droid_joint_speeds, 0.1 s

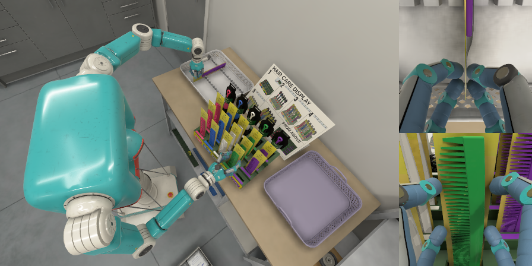R joints 5 11 -24 110 -1 -22 148, 519 -105 159, 91 42 -4, 27 -65 -71, 63, tips 0 -38 122, 39 0 122, 0 38 122, -38 0 122. L joints 51 66 -63 65 -93 73 -17, 497 517 51, 0 0 -100, 91 -42 0, 8, tips 0 10 123, 12 0 123, 0 -11 123, -12 0 124. Torso joints 509. Base. Camera 276 -353 981, 14 44 -89, 97 -23 4

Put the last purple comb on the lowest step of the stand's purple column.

[-0.03, -0.01, 0.00, -0.10, 0.00, 0.12, -0.02, 0.62, 0.000, -0.057, 0.028, 0.075, 0.005, 0.045, 0.000, 0.073, 0.049, -0.075, 0.005, 0.040, 0.01, -0.01, 0.00, -0.01, 0.00, 0.01, -0.01, 1.00, 0.000, -0.017, 0.001, -0.019, 0.000, 0.001, 0.000, 0.017, 0.001, 0.018, 0.000, 0.001, 0.000, 0.000, 0.000, 0.00]
